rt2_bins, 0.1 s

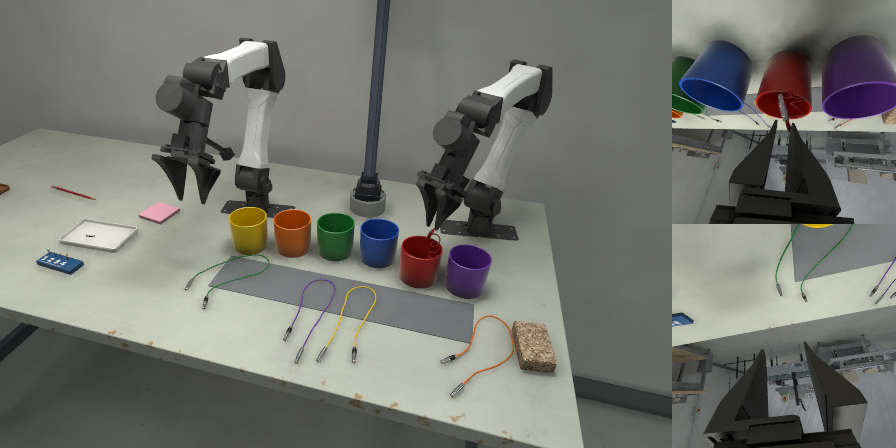R 326 -352 188, 59 -7 -80, 12 99 0, 50. L 255 161 132, 48 -34 -81, 58 81 0, 18. Camera 1130 59 691, -83 -11 -55, -14 99 2

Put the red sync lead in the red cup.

0 128 128 128 128 128 128 85 123 131 128 128 129 128 194
